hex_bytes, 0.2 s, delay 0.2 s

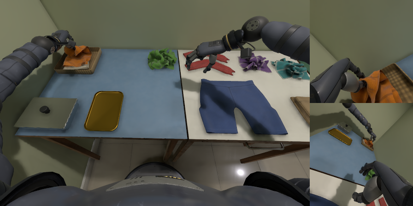R 191 392 439, -13 99 4, -96 -14 26, 60, tips 15 9 124, 24 84 125, 7 84 126, -10 40 66, -21 39 59. L -462 426 664, -5 87 49, 9 49 -86, 0, tips 13 -35 125, 21 -48 125, 8 -50 126, -10 -43 56, -22 -42 51. Base. Head 0 57. Camera 515, 0 84 54, 100 0 0

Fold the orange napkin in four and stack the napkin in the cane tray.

8008008008008008006048008008008008008008008008008008008008008008007F48B28186D2805815FFF800800800800800800800800800800800800800800800800800800800800
